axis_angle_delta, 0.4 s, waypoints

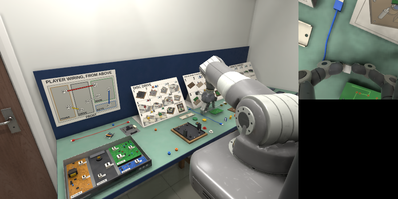R 654 -488 824, 14 2 -99, 36 -93 4, 16, tips 0 -23 157, 30 120 161, 0 17 159, -30 122 159. Base. Camera -79 402 1380, 82 -44 -37, -49 -87 -5

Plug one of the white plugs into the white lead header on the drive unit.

position: -0.1 0.0 0.0; rotation: 0.58 0.81 -0.11 0.1; gripper: 0.1; thumb: 0.0 0.4 -0.1; index: 0.0 -0.8 0.5; middle: 0.0 -0.5 -0.1; ring: 0.0 -0.9 0.7
base: 0.0 0.0 0.0
